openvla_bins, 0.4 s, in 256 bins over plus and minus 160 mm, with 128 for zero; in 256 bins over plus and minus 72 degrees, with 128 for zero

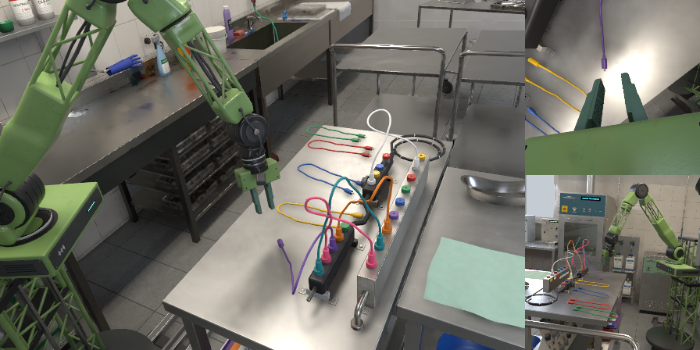R 9 101 1151, 20 91 36, -89 33 -32, 28. Base. Camera 829, -12 -84 -53

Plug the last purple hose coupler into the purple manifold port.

129 146 136 148 127 142 70 128 128 128
